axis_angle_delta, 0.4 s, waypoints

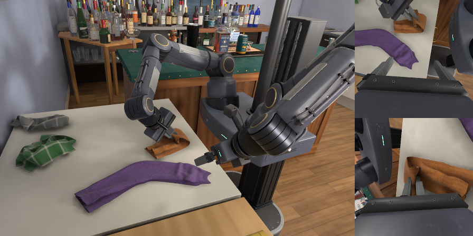R 390 21 819, -62 -26 -74, 69 28 -67, 9. L 356 256 887, 7 -67 -74, -99 -10 0, 110. Base. Camera 685 681 1301, -37 -79 -49, -91 40 4

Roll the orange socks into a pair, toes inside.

right position: -0.4 0.1 -0.2; rotation: -0.06 0.06 -1.00 1.0; gripper: 0.5
left position: 0.0 0.0 0.0
base: 0.0 0.0 0.0
